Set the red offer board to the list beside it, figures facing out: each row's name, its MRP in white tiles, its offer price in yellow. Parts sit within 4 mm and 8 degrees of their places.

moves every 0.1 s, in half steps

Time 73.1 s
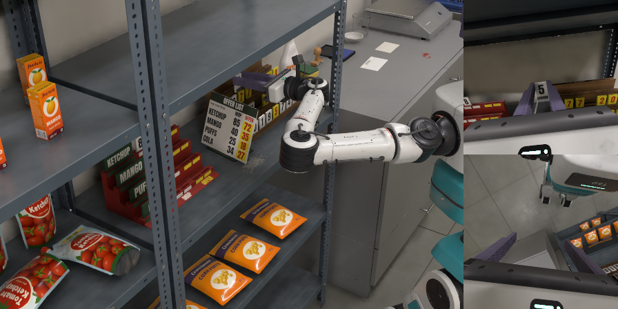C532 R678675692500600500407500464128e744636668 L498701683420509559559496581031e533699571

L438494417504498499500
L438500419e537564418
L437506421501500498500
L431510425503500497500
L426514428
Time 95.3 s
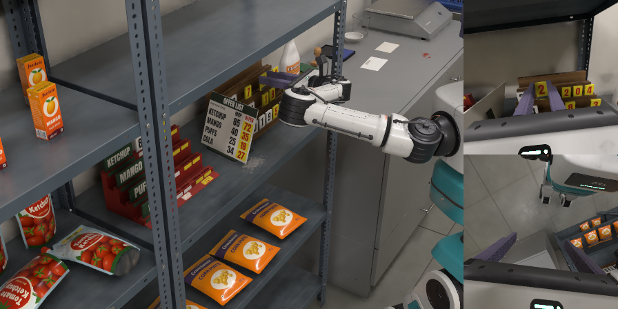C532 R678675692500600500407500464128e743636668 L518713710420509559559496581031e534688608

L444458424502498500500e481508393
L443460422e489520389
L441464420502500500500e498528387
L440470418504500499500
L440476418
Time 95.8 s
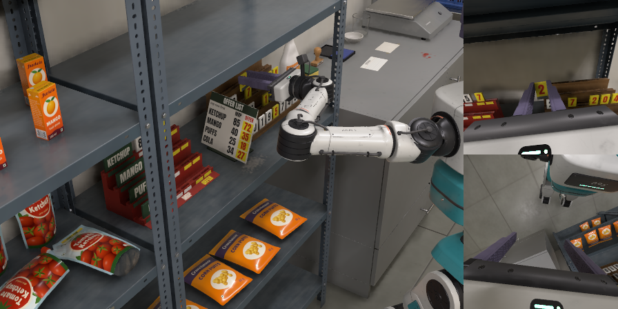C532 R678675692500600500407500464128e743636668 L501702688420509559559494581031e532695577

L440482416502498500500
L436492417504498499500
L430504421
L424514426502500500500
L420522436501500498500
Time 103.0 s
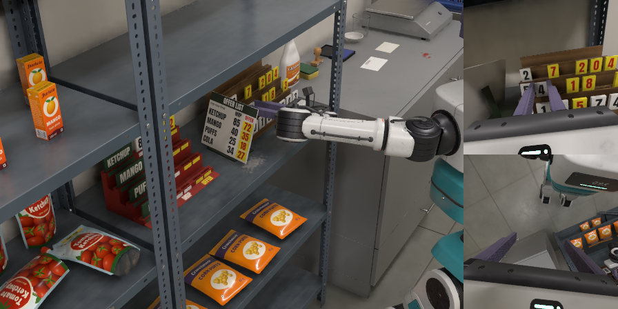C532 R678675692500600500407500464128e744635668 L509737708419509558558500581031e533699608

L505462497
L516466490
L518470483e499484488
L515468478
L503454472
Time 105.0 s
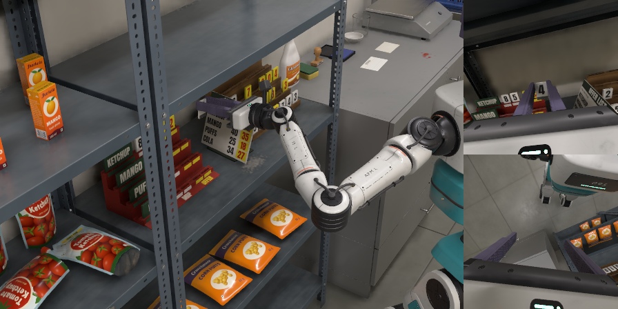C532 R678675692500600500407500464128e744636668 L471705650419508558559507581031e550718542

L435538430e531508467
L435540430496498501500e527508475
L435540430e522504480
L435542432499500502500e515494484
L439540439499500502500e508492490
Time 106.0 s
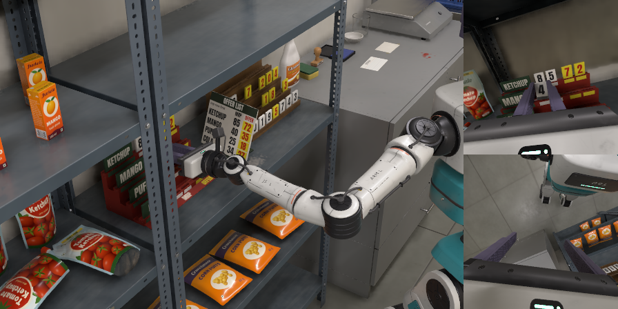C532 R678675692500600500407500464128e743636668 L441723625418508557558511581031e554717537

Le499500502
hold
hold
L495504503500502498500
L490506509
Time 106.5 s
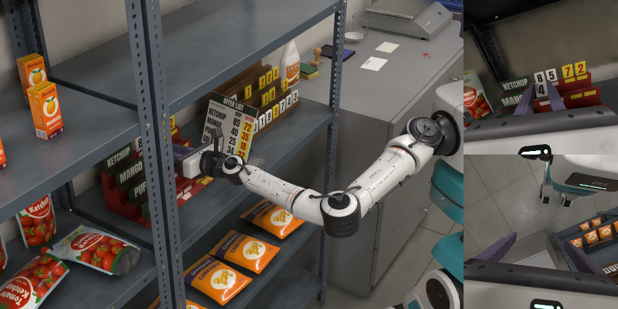C532 R678675692500600500407500464128e744636668 L440724625419509557558511581031e553716538

L488506509
L491506506
L497510505
L499514502
L500510502
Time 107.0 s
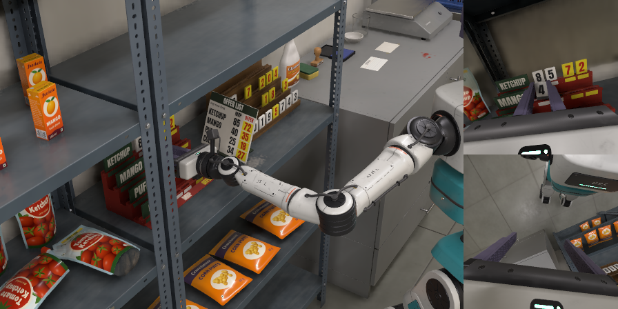C532 R678675692500600500407500464128e744636668 L439726627419509558558511580031e551718540

L502508501501500498500
L501508498511500493500
L499508494517500487500
L499510494512500489500
L500510498
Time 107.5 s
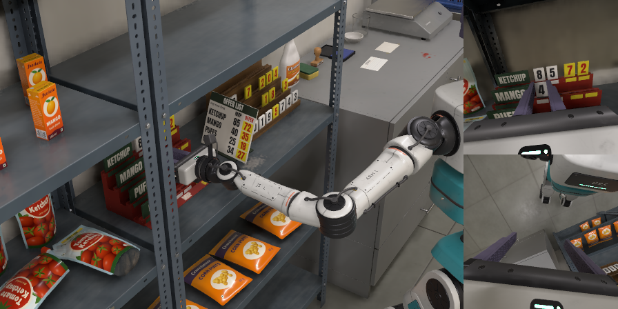C532 R678675692500600500407500464128e744636668 L438728626419509558559500581031e552720541

L501506498
L501502498
hold
hold
L501502498500502500510
L501502498500502500509
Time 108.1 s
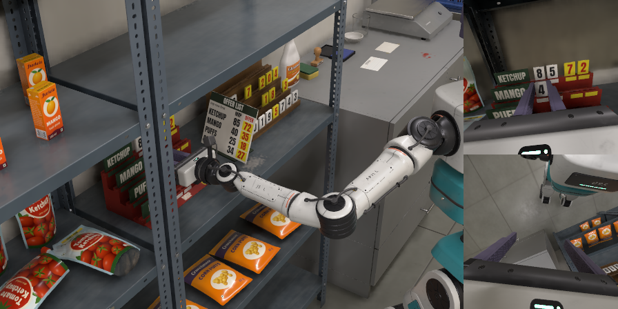C532 R678675692500600500407500464128e744636668 L438729626420508559559500581031e552720541

hold
hold
hold
hold
L508498500
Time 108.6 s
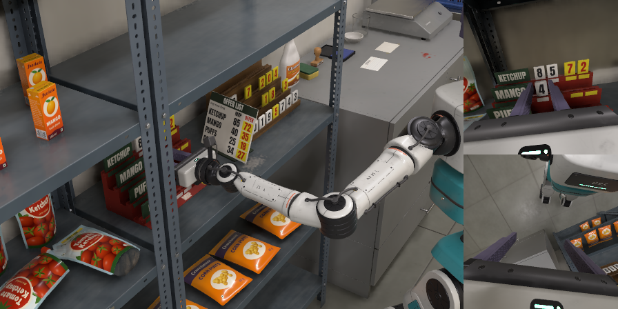C532 R678675692500600500407500464128e744636668 L438729626420509559559500581040e552720540

L524494496
L542488502e524516480
L554476519
L567466535
L577460544
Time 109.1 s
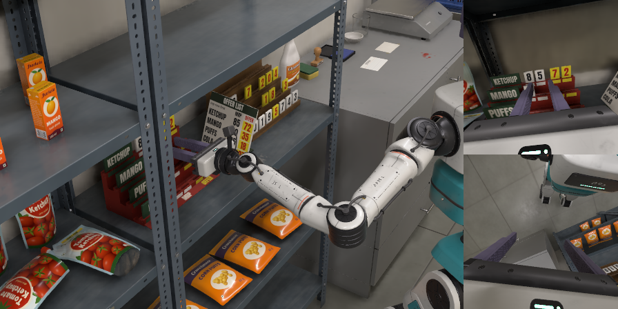C532 R678675692500600500407500464128e743636668 L453723631420509559559500581040e557723536

L582456547500500500500e512518497
L584456547e507518502
L585458549500500500500e498510507
L583460549e488502511
L582462554e478496520
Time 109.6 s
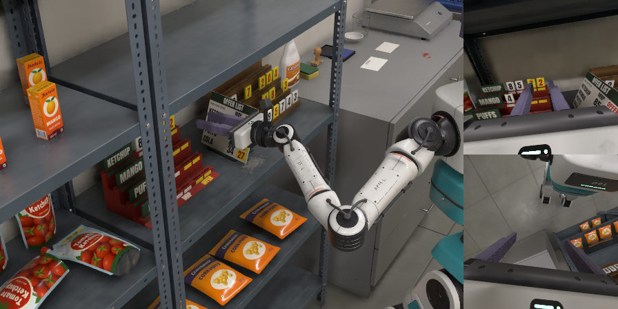C532 R678675692500600500407500464128e743636668 L476711644419509558558500581040e558726537

L581466560e468490529
L579474567e455476542
L574480574e444462549
L570488579e438446563
L564494583e435422578
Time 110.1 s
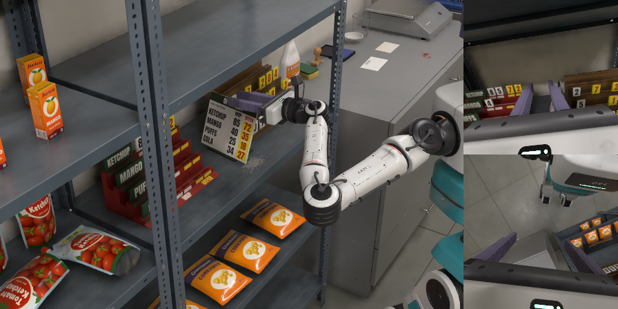C532 R678675692500600500407500464128e744636668 L497705664419509558558500581040e544718549

L561500586e438406590
L561510586
L557524578
L548542568
L538562554e486474592
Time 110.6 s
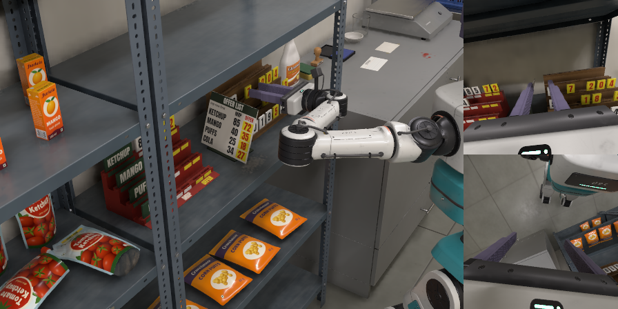C532 R678675692500600500407500464128e743636668 L512712685419508558558500581040e532695577

L528582536e491502572
L518598522e497516563
L510602514e498530548
L506598507
L503586505
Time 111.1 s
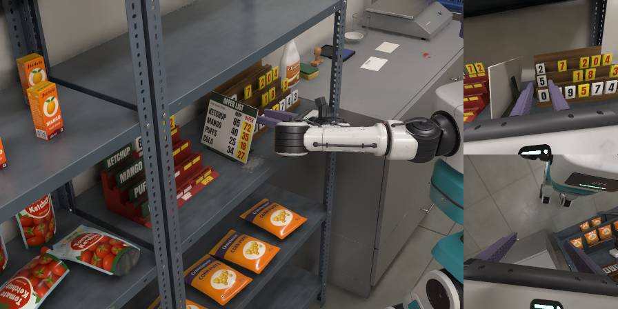C532 R678675692500600500407500464128e744636668 L516738689419508558559500581040e531700594

L496562509
L485538514
L478520518
L477508516
L483500513
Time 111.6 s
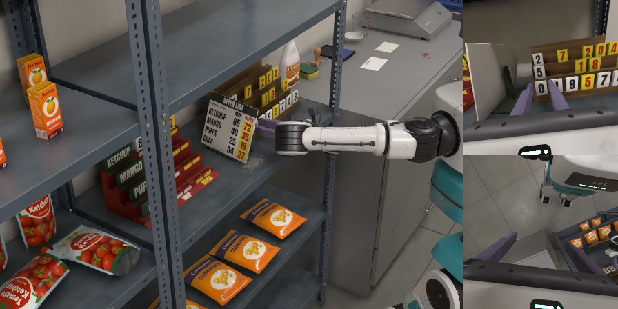C532 R678675692500600500407500464128e744636668 L512746694419508558559500581040e532703599

hold
hold
hold
L500500500500498500480
hold
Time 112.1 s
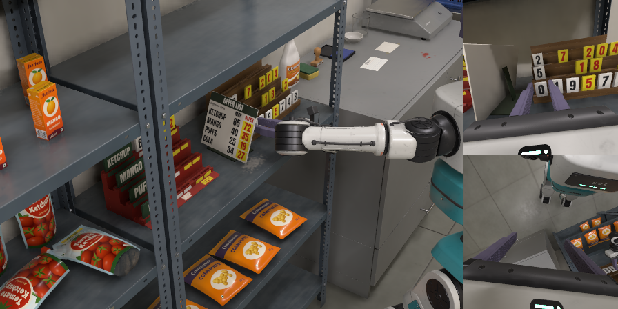C532 R678675692500600500407500464128e744636668 L511746694419509558558500581040e532703599

hold
hold
L498498500
L500484500
L500464500
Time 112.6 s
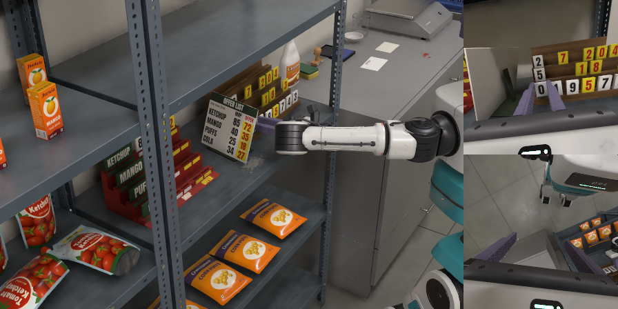C532 R678675692500600500407500464128e744636668 L511743694419509558558500581031e532703599

L509460494
L521468484
L522466482
L515454484
L505432488
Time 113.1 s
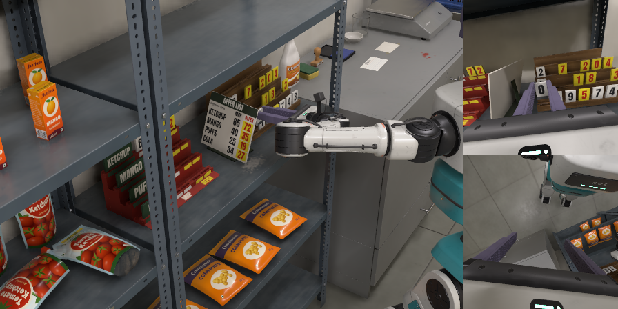C532 R678675692500600500407500464128e744636668 L515732690419509558558500581031e531700593

L495412489e500474459
L488400486
L481398482
L468410473502500500500
L457426459
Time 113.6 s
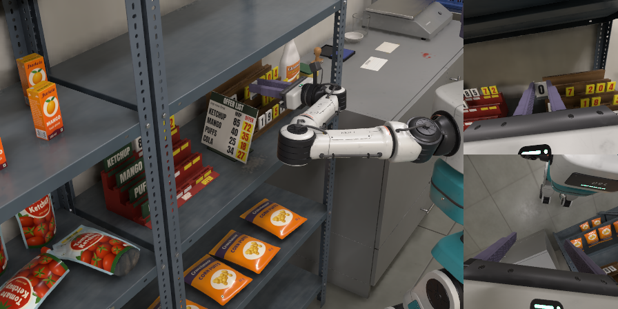C532 R678675692500600500407500464128e744636668 L510706684419509558558499581031e532696580

L443450444504500499500
L429470433
L422486427504500499500
L419498426504500499500e541554411
L421508425504500499500
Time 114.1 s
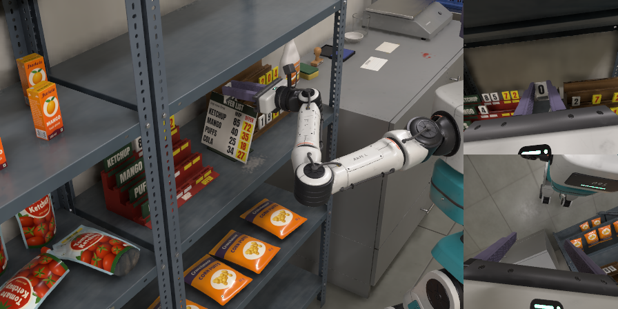C532 R678675692500600500407500464128e744636668 L489700666419509558558496581031e540708555

L424514426504500499500
L422522427504500499500
L424530428503500497500e542530452
L427538430503500497500e538526462
L427544432e533520469
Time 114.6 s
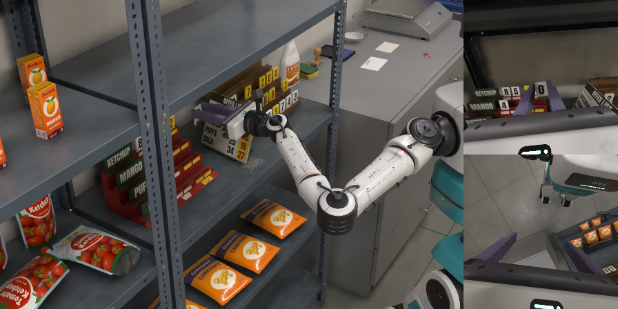C532 R678675692500600500407500464128e743636668 L468708646420509559558492581031e551717539

L429550433502500500500e529514474
L432550435503500497500e518504483
L436546444e508500492
L441540455502498500500e500500500
L451532477502498500500e490504511
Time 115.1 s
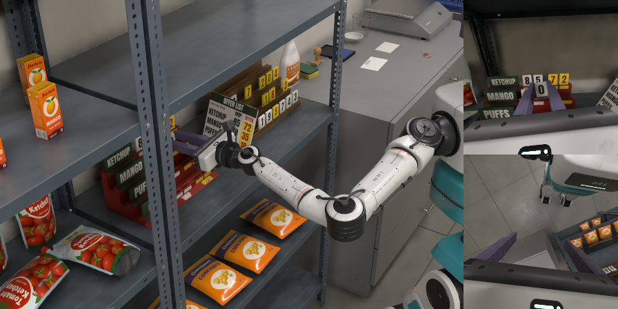C532 R678675692500600500407500464128e744636668 L450721631420508559558489581031e556718536

L461524500e483510521
L475512508e485504516
Le495500505
hold
hold
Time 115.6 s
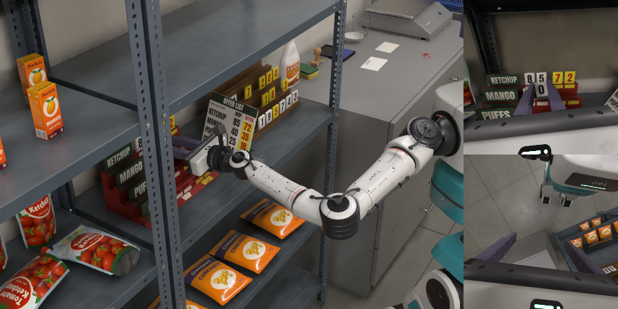C532 R678675692500600500407500464128e744636668 L446723632419508559558489581031e553719539

L493504504500502498500
L486508510
L488508509
L491508506
L495510503
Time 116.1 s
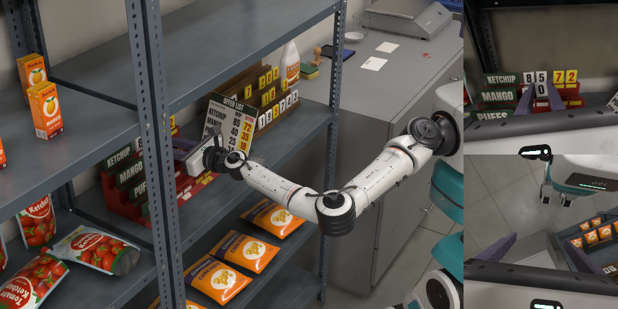C532 R678675692500600500407500464128e744636668 L443725633420509559558489580031e551719541

L499514502
L499510496
L497508495498500500500
L498506500491500506500
L503508505482500511500
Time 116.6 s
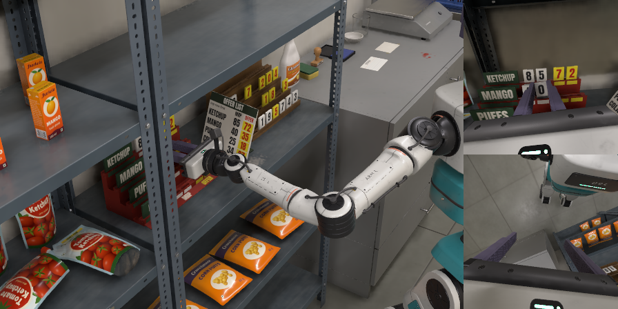C532 R678675692500600500407500464128e744636668 L443727634420509559559495581031e551720541

L503510505486500510500
L503508503
L502506501
hold
hold
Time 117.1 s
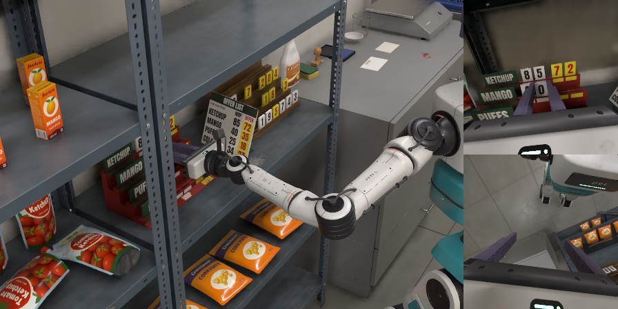C532 R678675692500600500407500464128e744636668 L444729634419509559559500581031e551721541

L500500500500500498510
L500500500500500498509
hold
hold
hold
hold
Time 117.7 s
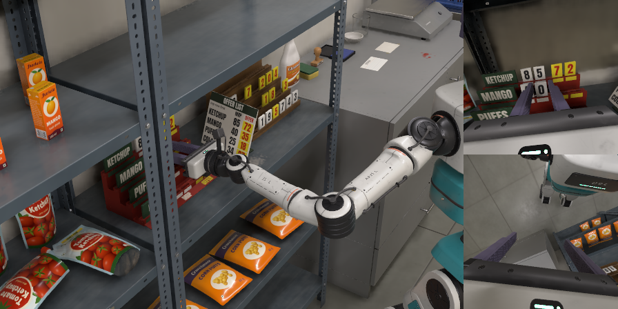C532 R678675692500600500407500464128e744636668 L444729634420510559559500581040e551720541

L508498498
L522496497
L537488507e515514488
L548476527e511514493
L559466547500502502500
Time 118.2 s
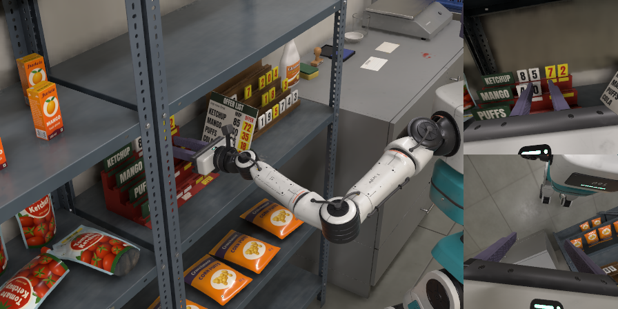C532 R678675692500600500407500464128e743636668 L451726636420510559559500581040e554722539

L569460559
L574456564
L576454565500502500500e482490517
L577458567e475490525
L575462570e467482533
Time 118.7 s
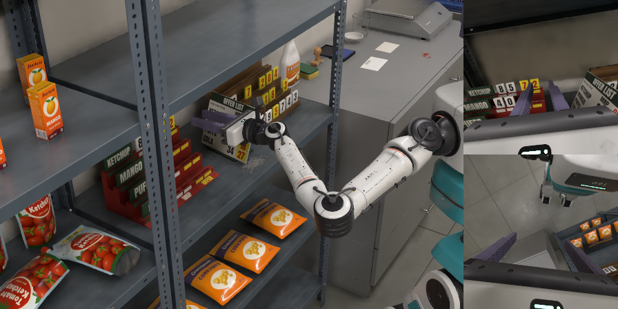C532 R678675692500600500407500464128e743636668 L472714654420509560560500580040e549720543

L574466572500502500500e461470543
L573472578e456460553
L570482581500502500500
L565492587
L564502589500502500500
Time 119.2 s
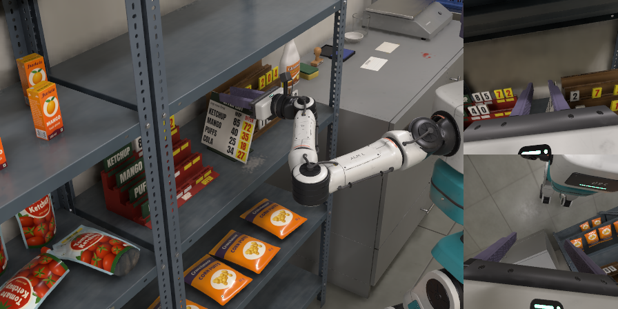C532 R678675692500600500407500464128e744636668 L492708675421509560561500579040e537707560

L564508589
L561518588500502500500e474446610
L561524588e486458615
L561532588500502498500
L559528586500502500500
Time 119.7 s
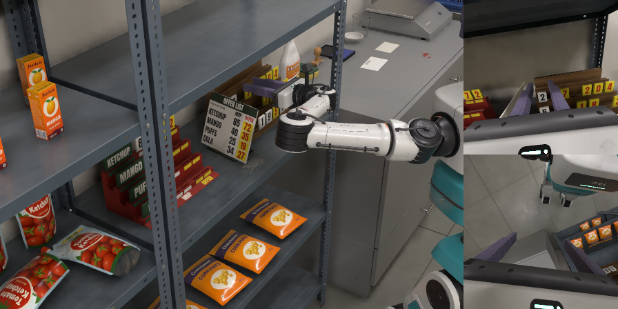C532 R678675692500600500407500464128e743636668 L509713700422509562562500579040e532692591

L559536586
L559538586500502500500
L559538586
L558538584500504500500
L557534580
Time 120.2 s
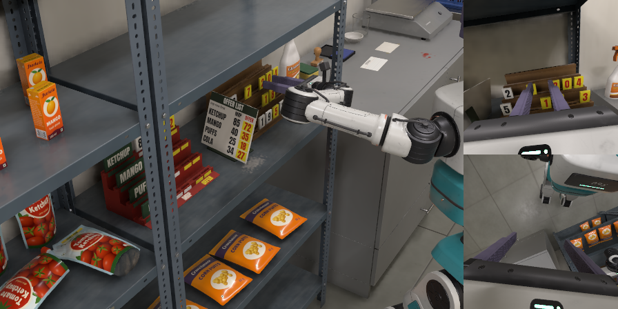C532 R678675692500600500407500464128e743636668 L526723724423508563563500578040e539691622

L554532575e547512587
L538526569
L515518560
L495512553
L486504551
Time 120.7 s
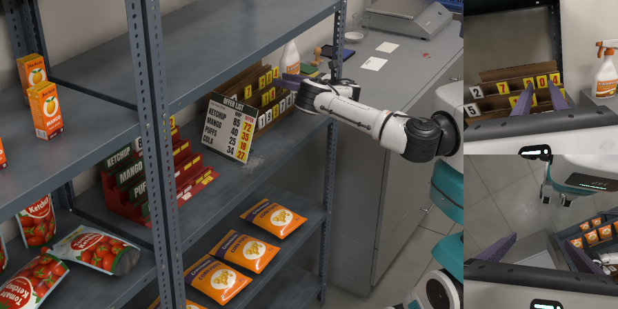C532 R678675692500600500407500464128e744636668 L533730742423508563563500578040e550695640

L496502550
L517502549
L524510539
L519522524
L509532512500502500500
